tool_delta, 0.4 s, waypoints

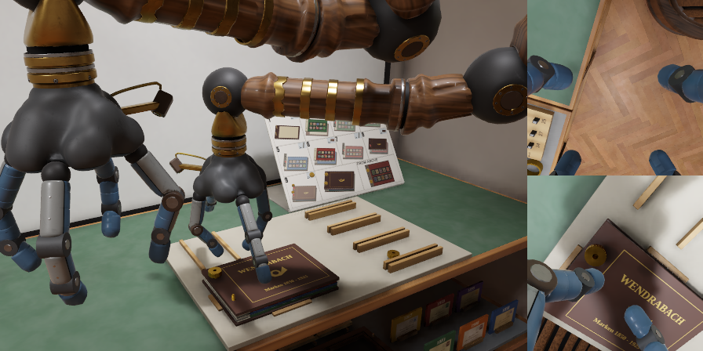R -65 402 743, -1 100 1, 91 0 41, 36, tips 0 -28 179, 145 0 157, 0 28 179, -146 0 158. L -187 237 426, 1 100 0, 100 -1 7, 114, tips 0 67 179, 66 0 179, 0 -66 179, -66 0 179. Base. Camera 506, -1 34 94, 100 2 0

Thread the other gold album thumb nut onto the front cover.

R491569500500499422501t500500500m500501500r501500500 L500500500500500500501t500500500i500500500m500500500r500500500 B500500500
